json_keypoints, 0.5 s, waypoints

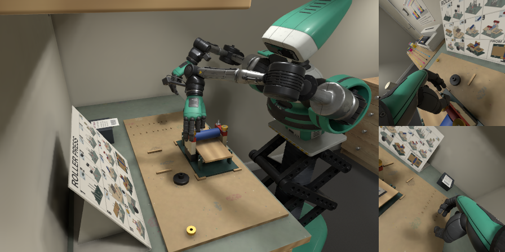R 457 -309 985, 0 0 -100, 100 -1 0, 32, tips 15 24 124, 24 71 125, 6 71 125, -10 41 66, -21 39 59. L 542 19 948, 0 0 -100, -39 -92 0, 22, tips 22 -33 123, 24 -69 126, 6 -69 125, -10 -40 66, -21 -39 59. Base. Camera 831 767 1415, -32 -82 -47, -93 36 1
{"right": {"points": [457.2, -308.6, 1105.5, 430.6, -308.7, 985.6, 482.9, -309.0, 985.4], "thumb": [14.7, 23.5, 124.0], "index": [24.3, 70.9, 124.7], "middle": [6.2, 70.9, 125.0], "ring": [-10.0, 40.5, 65.7], "little": [-21.4, 39.1, 59.5]}, "left": {"points": [542.1, 19.1, 1067.8, 534.0, -0.3, 947.9, 550.2, 38.0, 947.8], "thumb": [22.1, -32.7, 122.8], "index": [23.8, -69.3, 125.6], "middle": [6.3, -69.3, 125.3], "ring": [-10.0, -40.0, 66.0], "little": [-21.0, -38.9, 59.3]}, "base": [0.0, 0.0, 0.000]}

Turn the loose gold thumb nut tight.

{"right": {"points": [456.8, -308.7, 1105.5, 430.2, -308.8, 985.6, 482.5, -309.1, 985.5], "thumb": [14.7, 23.1, 124.1], "index": [24.2, 70.8, 124.7], "middle": [5.5, 71.4, 124.8], "little": [-21.1, 39.1, 59.6]}, "left": {"points": [522.0, 23.7, 1067.2, 511.0, -1.9, 947.3, 532.7, 48.8, 947.1], "thumb": [14.4, -19.5, 125.0], "index": [23.7, -68.7, 125.5], "middle": [6.3, -69.4, 125.2], "ring": [-10.1, -39.9, 66.0], "little": [-20.7, -39.0, 59.4]}}
